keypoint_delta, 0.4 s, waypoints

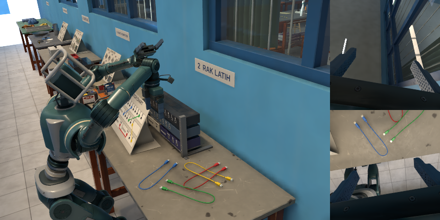R -84 569 1257, 0 100 0, 50 0 -87, 110. L -90 347 1627, 50 -59 -63, 80 3 60, 110. Base. Camera 1742, -3 41 91, 100 7 0

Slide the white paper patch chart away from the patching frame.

R500500500500500500500500500 L510556575545633531613431623
